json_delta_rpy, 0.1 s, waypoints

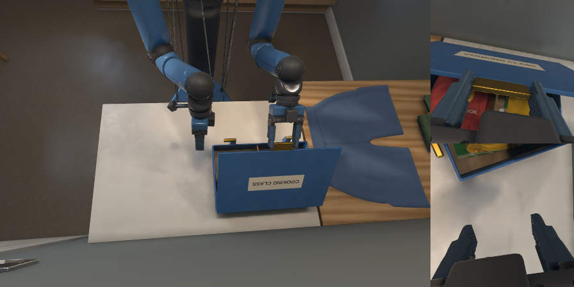R 493 -32 221, 35 0 -94, 93 -9 35, 70. L 546 230 301, 79 1 -61, 1 -100 0, 70. Base. Camera 751 -47 947, -31 9 -95, 6 100 7

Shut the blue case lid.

{"right": {"position": {"x": 0.5, "y": 0.3, "z": -0.3}, "rotation": {"roll": 0.2, "pitch": 0.5, "yaw": 0.1}}, "left": {"position": {"x": -8.9, "y": 0.9, "z": -9.6}, "rotation": {"roll": -0.2, "pitch": -1.7, "yaw": 0.0}, "grip": 0.68}, "base": {"forward": 0.0, "left": -0.7, "turn_left": 0.0}}
